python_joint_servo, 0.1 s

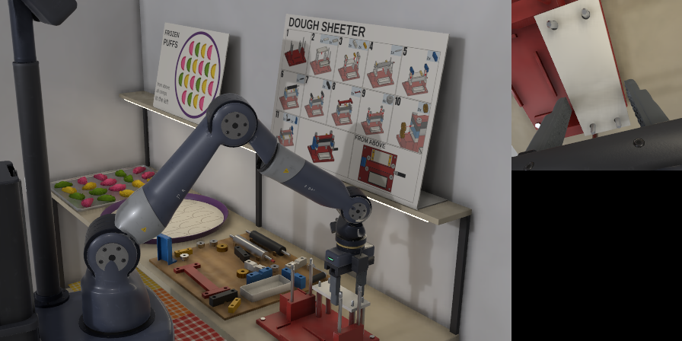R joints 14 49 73 2 58 -115, 569 -123 902, 0 2 -100, 98 17 0, 65. Torso joints 514. Base. Camera -227 -1352 1669, 40 87 -31, 91 -42 0
arm.servo_j([0.247, 0.859, 1.275, 0.027, 1.014, -2.006])
arm.gripper.move(0.065)
torso.move(0.514)
base.move(0.000, 0.000, 0.000)

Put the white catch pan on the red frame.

arm.servo_j([0.248, 0.841, 1.271, 0.026, 1.036, -1.988])
